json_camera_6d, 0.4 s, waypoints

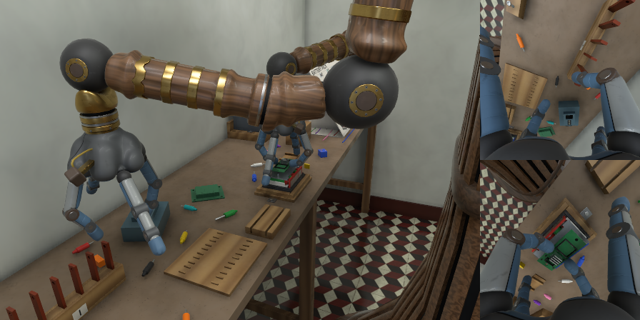R 128 14 1089, 6 92 39, -88 -13 46, 35, tips 0 -29 163, 127 0 173, 0 26 163, -116 0 177. L -221 113 681, 5 92 39, -76 29 -58, 71, tips 0 45 179, 146 0 158, 0 -45 179, -144 0 160. Base. Camera 513, -5 -92 -39
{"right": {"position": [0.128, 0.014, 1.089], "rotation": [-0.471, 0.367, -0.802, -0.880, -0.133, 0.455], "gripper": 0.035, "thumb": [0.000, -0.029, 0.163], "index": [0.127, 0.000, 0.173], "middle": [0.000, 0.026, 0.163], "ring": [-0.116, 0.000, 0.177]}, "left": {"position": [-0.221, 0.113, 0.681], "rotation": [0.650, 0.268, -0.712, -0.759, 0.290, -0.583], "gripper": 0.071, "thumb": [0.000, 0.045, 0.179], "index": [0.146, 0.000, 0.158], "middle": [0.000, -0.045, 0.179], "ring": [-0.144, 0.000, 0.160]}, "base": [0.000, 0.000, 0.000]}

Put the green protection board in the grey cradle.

{"right": {"position": [0.128, 0.017, 1.092], "rotation": [-0.471, 0.369, -0.801, -0.880, -0.140, 0.453], "gripper": 0.020, "thumb": [0.000, -0.025, 0.160], "index": [0.129, 0.000, 0.171], "middle": [0.000, 0.020, 0.160], "ring": [-0.116, 0.000, 0.177]}, "left": {"position": [-0.221, 0.113, 0.681], "rotation": [0.650, 0.268, -0.712, -0.759, 0.289, -0.584], "gripper": 0.071, "thumb": [0.000, 0.045, 0.179], "index": [0.146, 0.000, 0.158], "middle": [0.000, -0.046, 0.179], "ring": [-0.147, 0.000, 0.156]}, "base": [0.000, 0.000, 0.000]}
